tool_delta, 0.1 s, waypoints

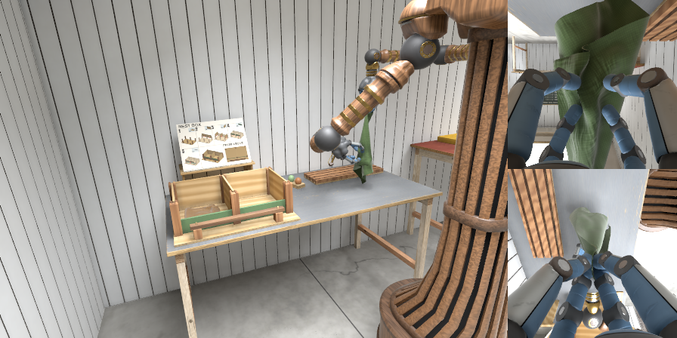R 661 192 1659, 0 100 0, -47 0 -88, 1, tips 0 -10 181, 11 1 180, 3 11 184, -10 -3 184. L 591 455 1639, 87 43 26, -49 64 59, 50, tips 0 35 179, 35 0 179, 0 -35 179, -35 0 179. Base. Camera 683, -2 30 96, 100 7 0

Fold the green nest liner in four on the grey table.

R500499500500500500499t500537472i453499460m497443455r557502455 L503502492499500499500i500500500m500500500r500500500 B500500500
